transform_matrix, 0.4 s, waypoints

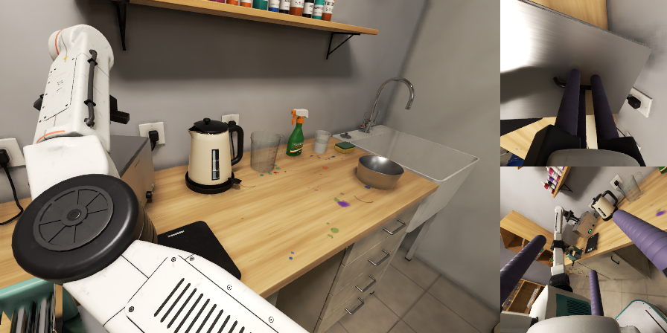R 395 -76 366, 33 94 -7, 94 -33 -6, 116. L 494 885 202, 17 26 -95, 69 66 31, 22. Camera 14 412 490, 87 13 -48, 19 -98 9
right matrix: 0.079 0.941 0.330 0.395 0.049 -0.335 0.941 -0.076 0.996 -0.058 -0.072 0.366; gripper: 0.116
left matrix: -0.702 0.691 0.174 0.494 0.710 0.655 0.259 0.885 0.065 0.305 -0.950 0.202; gripper: 0.022

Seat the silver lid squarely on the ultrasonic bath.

right matrix: 0.078 0.941 0.330 0.395 0.048 -0.334 0.941 -0.076 0.996 -0.057 -0.071 0.367
left matrix: -0.702 0.691 0.174 0.486 0.709 0.655 0.259 0.874 0.065 0.306 -0.950 0.232; gripper: 0.028
